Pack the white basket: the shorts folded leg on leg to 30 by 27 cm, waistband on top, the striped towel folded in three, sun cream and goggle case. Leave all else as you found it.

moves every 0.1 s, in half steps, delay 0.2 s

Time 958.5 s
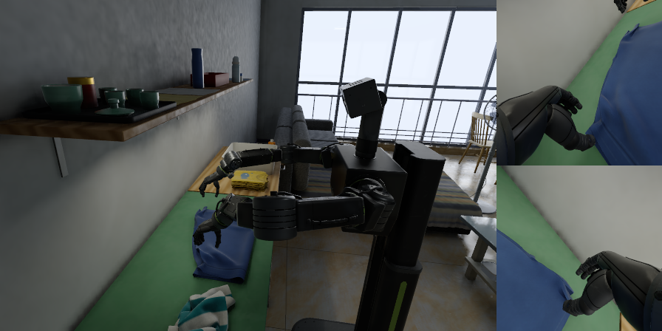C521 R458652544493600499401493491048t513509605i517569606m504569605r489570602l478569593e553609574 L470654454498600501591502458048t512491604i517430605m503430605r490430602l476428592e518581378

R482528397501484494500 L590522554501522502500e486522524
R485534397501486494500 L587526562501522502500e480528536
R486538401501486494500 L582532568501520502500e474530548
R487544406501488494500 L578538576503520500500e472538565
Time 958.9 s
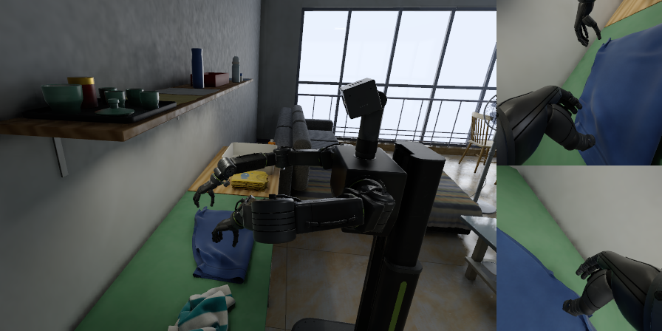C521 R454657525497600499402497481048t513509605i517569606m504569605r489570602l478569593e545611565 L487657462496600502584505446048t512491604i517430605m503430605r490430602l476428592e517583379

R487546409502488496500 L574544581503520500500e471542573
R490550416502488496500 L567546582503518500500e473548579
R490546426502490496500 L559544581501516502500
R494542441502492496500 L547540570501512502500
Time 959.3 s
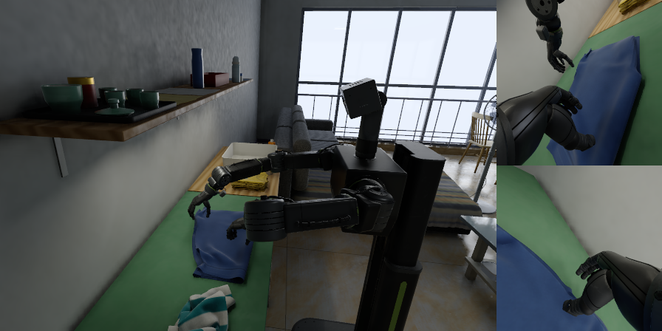C521 R452664511501600500403501474048t513509605i517569606m504569605r489570602l477569593e539613555 L499663473495600503578506437048t512491604i517430605m503430605r490430602l476428592e513589388

R495530455 L536532556501510502500
R498518471 L523520535
hold
hold
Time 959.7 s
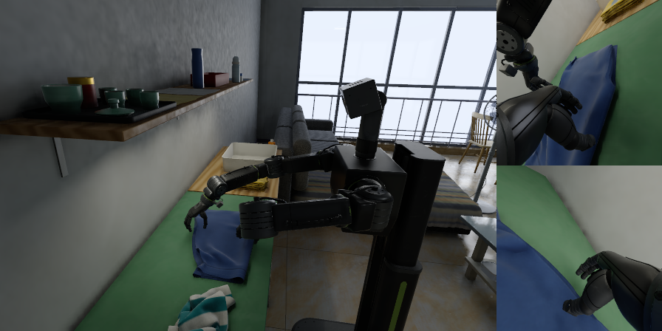C521 R450671501503600501405503469048t513509605i517569606m504569605r489570602l478569593e535616546 L506669484495600504573506432048t512491604i517430605m503430605r490430602l476428592e510595399

R503500498
hold
hold
hold
R503502498 L503504500
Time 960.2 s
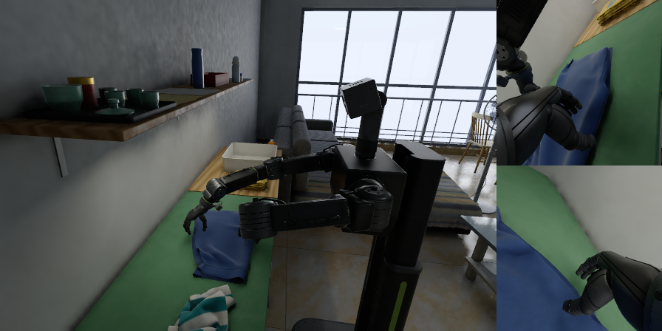C521 R450672499503600501405503469048t513509605i517569606m504569605r489570602l477569593e534617544 L508671487495600504572507431048t512491604i517430605m503430605r490430602l476428592e510597401

R505506496 L503508500
R508512494 L503518500
R508518491 L504524499
R508524491 L504530499e501520504
R507526492502498499500 L503532498e501518504
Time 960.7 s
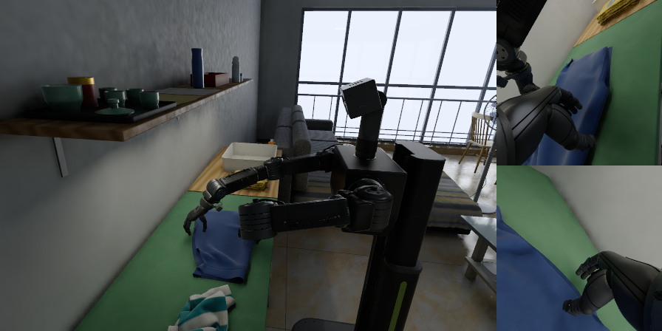C521 R450673498503600501405503469048t513509605i517569606m504569605r489570602l477569593e534617544 L508672487495600504572507431048t512491604i517430605m503430605r490430602l476428592e510598401

R506526495 L502532499
R503526498 L502532499502498499500
R504524499500500500500 L502526499
R503518500 L502520499
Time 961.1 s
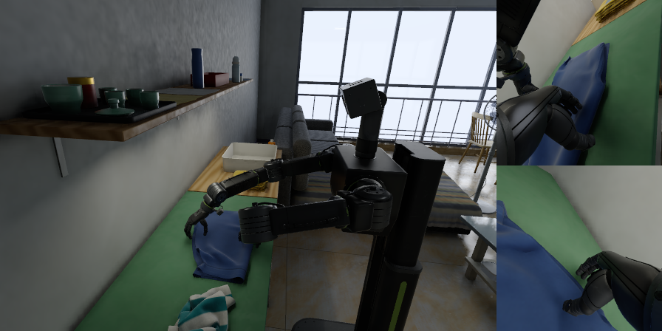C521 R451677497504600501405504469048t513509605i517569606m504569605r489570602l477569593e535619543 L508677487495600504572507431048t512491604i517430605m503430605r490430602l476428592e510601402

R503510500 L502512499500500500500
hold
hold
hold
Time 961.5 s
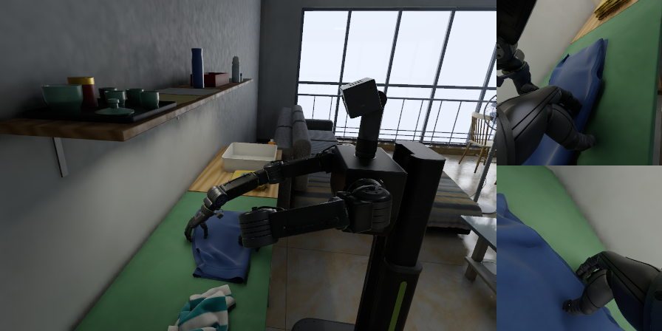C521 R451680497504600501405504469048t513509605i517569606m504569605r489570602l477569593e535620542 L508680487495600505572507431048t512491604i517430605m503430605r490430602l476428592e511604402

R503500500t500505500i500496500m500495500r500495500l499502498 L500502503t500494500i500505500m500505500r500505500l500506500
R507500502 L498502504
R510500503t500505500i500496500m500495500r500495500 L497502505i500505500r500505500l500506500
R510500503t500505500i500495500m500495500r500495500l500497499 L497502505i500505500m500505500r500505500l500506500
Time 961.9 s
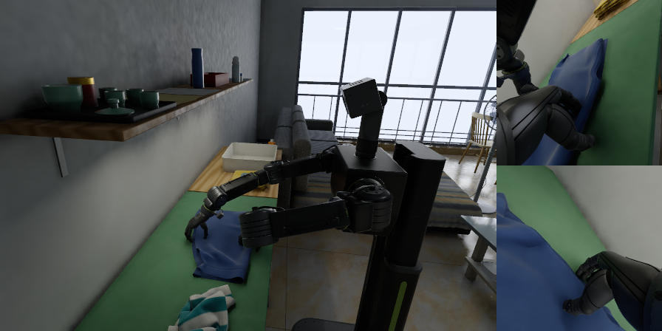C521 R451680497504600501405504469044t513511605i517568606m504567605r489568602l477570593e535621541 L508680487495600505572507431046t512490604i517432605m503432605r490433602l476432592e510604402

R510500503i500494500m500495500r500495500l500494500 L495502504t500495500i500505500m500505500r500505500l501506500
R510500503t500504500i500494500m500495500r500494500l500494500 L495502504i500505500m500505500r500505500l501506500
R510500503t500505500i500493500m500495500r500494500l500494500 L495502504t500495500i500504500m500505500r500505500l500505500
R510500503t500505500i500493500m500495500r500494500l500494500 L497502505i500505500m500505500r500505500l500505500
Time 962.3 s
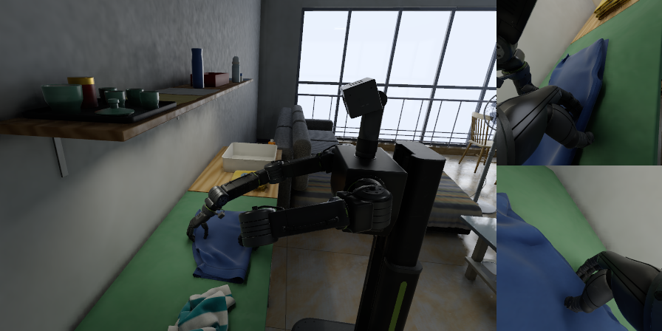C521 R452680497504600501405504469035t513515605i517563606m504562605r490563602l477567591e535621543 L507680487495600505572507431038t512487604i517436605m503436605r490438602l477438592e510604403

R510502503t500505500i500493500m500494500r500494500l500494500 L497504505t500495500m500505500r500505500l500505500
R510502503t500505500i500492500m500494500r500494500l500495500 L497504505t500495500i500504500m500505500r500505500l500505500
R510502503t500506499i500492499m500494499r500494500l500495500 L497502505t500495500i500504500m500505500r500505500l500505500
R510502503t500506500i500491499m500494500r500494500l500495500 L495502504t500495500i500504500m500505500r500505500l500505500
